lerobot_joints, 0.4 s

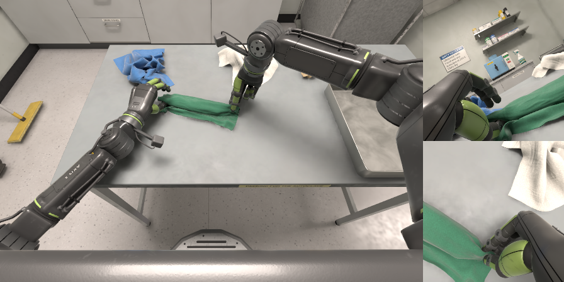R joints 80 27 -87 80 79 -77 70, 521 -69 843, -47 28 -84, 84 -16 -52, 0, tips 14 37 125, 24 48 125, 6 49 127, -10 43 56, -22 42 51. L joints 12 37 -33 107 -30 -19 74, 556 148 849, 71 -32 -63, -63 12 -77, 27, tips 15 -26 125, 24 -67 126, 6 -68 125, -10 -41 64, -22 -39 59. Torso joints 373. Base. Head 0 58. Camera 92 1 1327, 53 0 -85, 0 -100 0
{"right_j1.pos": 79.7, "right_j2.pos": 26.6, "right_j3.pos": -87.0, "right_j4.pos": 79.8, "right_j5.pos": 79.5, "right_j6.pos": -76.5, "right_j7.pos": 70.2, "right_grip.pos": 0, "right_thumb_x.pos": 14.2, "right_thumb_y.pos": 36.8, "right_thumb_z.pos": 124.7, "right_index_x.pos": 24.0, "right_index_y.pos": 48.1, "right_index_z.pos": 125.0, "right_middle_x.pos": 6.1, "right_middle_y.pos": 49.2, "right_middle_z.pos": 126.6, "right_ring_x.pos": -10.0, "right_ring_y.pos": 42.9, "right_ring_z.pos": 56.0, "right_little_x.pos": -21.7, "right_little_y.pos": 41.6, "right_little_z.pos": 51.0, "left_j1.pos": 12.5, "left_j2.pos": 36.9, "left_j3.pos": -33.3, "left_j4.pos": 106.8, "left_j5.pos": -29.7, "left_j6.pos": -19.1, "left_j7.pos": 73.8, "left_grip.pos": 28, "left_thumb_x.pos": 15.1, "left_thumb_y.pos": -25.9, "left_thumb_z.pos": 124.5, "left_index_x.pos": 23.6, "left_index_y.pos": -67.5, "left_index_z.pos": 125.6, "left_middle_x.pos": 6.3, "left_middle_y.pos": -67.9, "left_middle_z.pos": 125.2, "left_ring_x.pos": -9.8, "left_ring_y.pos": -40.7, "left_ring_z.pos": 64.4, "left_little_x.pos": -21.8, "left_little_y.pos": -39.5, "left_little_z.pos": 59.1, "t1.pos": 372.8, "forward.pos": 0.0, "left.pos": 0.0, "turn_left.pos": 0.0, "pan.pos": -0.1, "tilt.pos": 58.0}

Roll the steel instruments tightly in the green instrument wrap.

{"right_j1.pos": 79.7, "right_j2.pos": 26.6, "right_j3.pos": -87.0, "right_j4.pos": 79.8, "right_j5.pos": 79.5, "right_j6.pos": -76.5, "right_j7.pos": 70.2, "right_grip.pos": 0, "right_thumb_x.pos": 19.9, "right_thumb_y.pos": 74.4, "right_thumb_z.pos": 105.4, "right_index_x.pos": 17.6, "right_index_y.pos": 30.8, "right_index_z.pos": 115.9, "right_middle_x.pos": 4.1, "right_middle_y.pos": 29.8, "right_middle_z.pos": 113.6, "right_ring_x.pos": -9.9, "right_ring_y.pos": 42.6, "right_ring_z.pos": 55.9, "right_little_x.pos": -21.0, "right_little_y.pos": 40.8, "right_little_z.pos": 51.8, "left_j1.pos": 12.4, "left_j2.pos": 37.5, "left_j3.pos": -33.3, "left_j4.pos": 107.6, "left_j5.pos": -29.3, "left_j6.pos": -19.6, "left_j7.pos": 73.8, "left_grip.pos": 61, "left_thumb_x.pos": 15.1, "left_thumb_y.pos": -9.3, "left_thumb_z.pos": 124.2, "left_index_x.pos": 23.6, "left_index_y.pos": -84.4, "left_index_z.pos": 125.6, "left_middle_x.pos": 6.3, "left_middle_y.pos": -84.7, "left_middle_z.pos": 125.2, "left_ring_x.pos": -9.8, "left_ring_y.pos": -40.8, "left_ring_z.pos": 65.2, "left_little_x.pos": -21.3, "left_little_y.pos": -39.7, "left_little_z.pos": 58.4, "t1.pos": 372.8, "forward.pos": 0.0, "left.pos": 0.0, "turn_left.pos": 0.0, "pan.pos": -0.1, "tilt.pos": 58.0}
